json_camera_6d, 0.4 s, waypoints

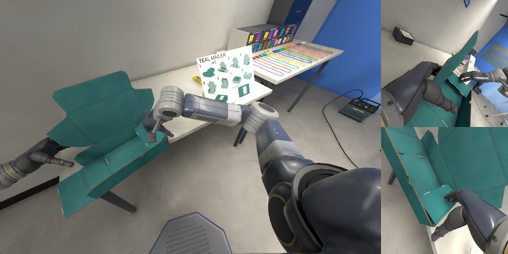R -137 20 552, 13 48 86, -94 -22 27, 96, tips 15 -12 123, 21 103 125, 3 102 125, -12 107 121, -28 104 102. L -397 72 438, 95 0 31, 18 81 -56, 96, tips 15 12 123, 21 -106 124, 4 -106 125, -13 -107 121, -28 -103 103. Base. Camera 1294, 0 -67 -74
{"right": {"position": [-0.137, 0.020, 0.552], "rotation": [-0.322, 0.846, -0.425, -0.937, -0.222, 0.269], "gripper": 0.096, "thumb": [0.015, -0.012, 0.123], "index": [0.021, 0.103, 0.125], "middle": [0.003, 0.102, 0.125], "ring": [-0.012, 0.107, 0.121], "little": [-0.028, 0.104, 0.102]}, "left": {"position": [-0.397, 0.072, 0.438], "rotation": [0.250, -0.592, -0.766, 0.179, 0.806, -0.565], "gripper": 0.096, "thumb": [0.015, 0.012, 0.123], "index": [0.021, -0.106, 0.124], "middle": [0.004, -0.106, 0.125], "ring": [-0.013, -0.107, 0.121], "little": [-0.028, -0.103, 0.103]}, "base": [0.000, 0.000, 0.000]}

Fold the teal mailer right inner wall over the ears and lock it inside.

{"right": {"position": [-0.133, 0.010, 0.566], "rotation": [-0.047, 0.871, -0.488, -0.997, -0.007, 0.083], "gripper": 0.096, "thumb": [0.015, -0.013, 0.124], "index": [0.021, 0.106, 0.124], "middle": [0.006, 0.104, 0.126], "ring": [-0.012, 0.106, 0.122], "little": [-0.028, 0.105, 0.102]}, "left": {"position": [-0.397, 0.071, 0.438], "rotation": [0.251, -0.592, -0.766, 0.178, 0.806, -0.565], "gripper": 0.096, "thumb": [0.015, 0.012, 0.123], "index": [0.021, -0.106, 0.124], "middle": [0.004, -0.105, 0.125], "ring": [-0.013, -0.106, 0.121], "little": [-0.028, -0.105, 0.102]}, "base": [0.000, 0.000, 0.000]}
